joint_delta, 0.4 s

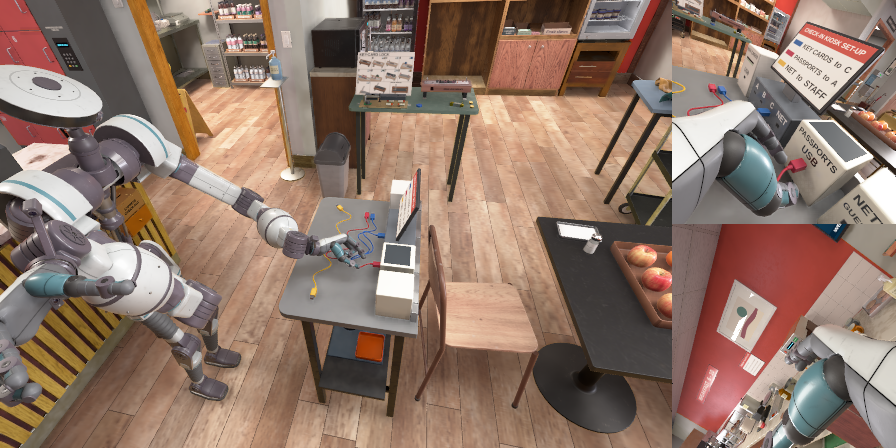R joints 65 1 31 128 -21 -76 66, 607 -569 671, 99 -12 3, -12 -99 5, 119, tips 21 -14 152, 30 130 154, 6 130 155. L joints 45 23 -47 93 -19 -79 139, 842 142 89, 80 -22 -55, -27 -96 0, 16, tips 22 -33 153, 23 -84 154, 9 -54 87. Torso joints 555. Base. Camera 993 -723 1023, -20 74 -65, 98 21 -6

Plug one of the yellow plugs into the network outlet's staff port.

R499499500500499501500500t500500500i500500500m500500500 L464596483595592637435501t500500500i500500500m500500504
